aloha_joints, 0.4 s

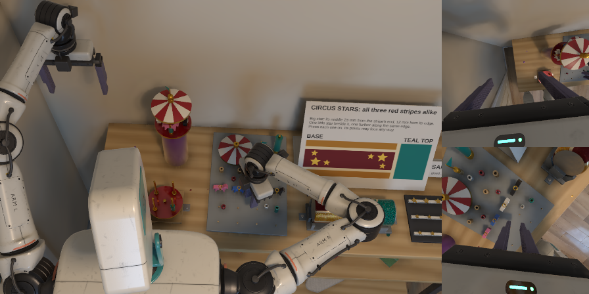R joints 89 62 -97 118 -94 84 -58, 397 -265 82, 1 0 -100, -91 -41 -1, 26. L joints 133 14 -132 44 -42 103 -160, 559 215 398, 0 0 -100, 0 -100 0, 128. Torso joints 333. Base. Camera -253 -147 1483, 51 -1 -86, 2 -100 3
[2.320, 0.239, -2.303, 0.763, -0.732, 1.793, -2.798, 1.00, 1.562, 1.074, -1.686, 2.060, -1.635, 1.457, -1.004, 0.20, 0.333, 0.000, 0.000, 0.000]

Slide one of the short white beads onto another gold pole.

[2.319, 0.239, -2.304, 0.763, -0.733, 1.793, -2.798, 1.00, 1.498, 1.177, -1.706, 1.991, -1.681, 1.392, -1.100, 0.20, 0.333, 0.000, 0.000, 0.000]
